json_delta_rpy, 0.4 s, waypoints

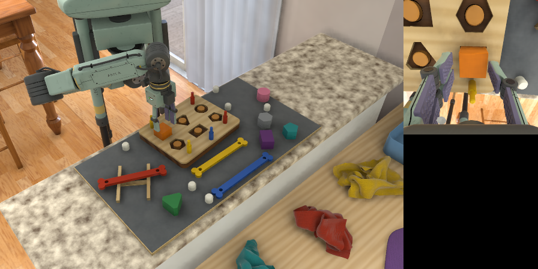R 512 67 98, 0 1 -100, 53 -85 -1, 50. Base. Camera 1500 -88 954, -71 20 -68, 28 96 0

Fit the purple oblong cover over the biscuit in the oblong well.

{"arm": {"position": {"x": 50.2, "y": 149.1, "z": 28.9}, "rotation": {"roll": -0.2, "pitch": 0.4, "yaw": 20.1}}, "base": {"forward": -0.2, "left": 0.0, "turn_left": 0.0}}
